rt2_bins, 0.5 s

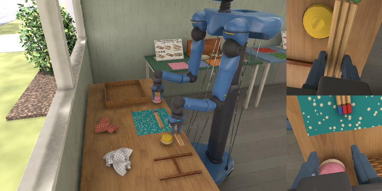R 410 -195 102, 0 0 -100, 100 -1 0, 60. L 430 290 117, 0 1 -100, -100 4 0, 31. Base. Camera 843 1220 929, -19 -86 -48, -97 22 -2

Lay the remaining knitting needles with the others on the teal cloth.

0 128 128 128 128 128 128 92 133 63 127 128 128 128 179 128 128 128
